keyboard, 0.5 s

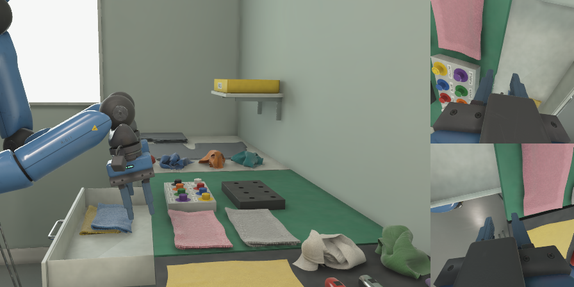R -163 296 926, 20 98 4, 96 -21 18, 35. L -199 295 1118, 20 98 4, -96 21 -19, 35. Base. Camera 1181, 0 15 99, 100 -1 0

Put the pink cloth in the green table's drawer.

R> d65 f10 j3 L> d67 f10 s6 j3
